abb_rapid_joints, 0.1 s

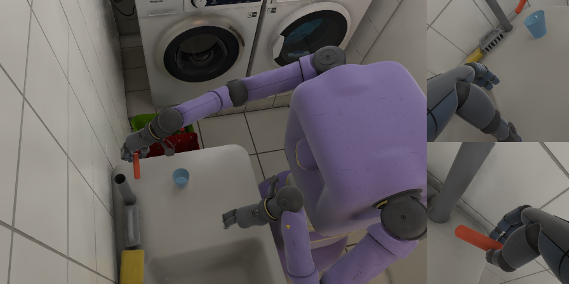R joints 75 9 -40 63 18 -73 33, 749 -139 79, 15 0 -99, 99 -2 15, 15, tips 17 25 105, 26 55 106, 7 55 106. L joints 58 28 -49 134 30 -116 64, 460 128 73, -1 -1 -100, -100 0 1, 83, tips 17 11 104, 26 -92 107, 7 -92 107. Torso joints 246. Camera 658 361 1020, -16 -47 -87, -98 21 6
T_ROB_R: MoveAbsJ [74.8,9.0,-40.4,63.4,18.5,-73.4,32.8], vmax, fine, tool0;
T_ROB_R: g_MoveTo 15.2;
T_ROB_R: Set_thumb [17.0,24.6,105.0];
T_ROB_R: Set_index [26.3,55.4,106.2];
T_ROB_R: Set_middle [7.2,55.4,106.3];
T_ROB_L: MoveAbsJ [58.1,27.7,-48.7,133.8,29.6,-116.2,63.9], vmax, fine, tool0;
T_ROB_L: g_MoveTo 82.6;
T_ROB_L: Set_thumb [16.8,10.8,104.2];
T_ROB_L: Set_index [26.3,-91.8,106.6];
T_ROB_L: Set_middle [7.2,-91.8,106.6];
Set_torso [246.0];

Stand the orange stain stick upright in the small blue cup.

T_ROB_R: MoveAbsJ [75.5,9.4,-44.1,69.0,15.8,-77.4,30.0], vmax, fine, tool0;
T_ROB_R: g_MoveTo 0.0;
T_ROB_R: Set_thumb [18.0,36.0,101.8];
T_ROB_R: Set_index [26.3,47.2,103.1];
T_ROB_R: Set_middle [7.2,51.3,105.1];
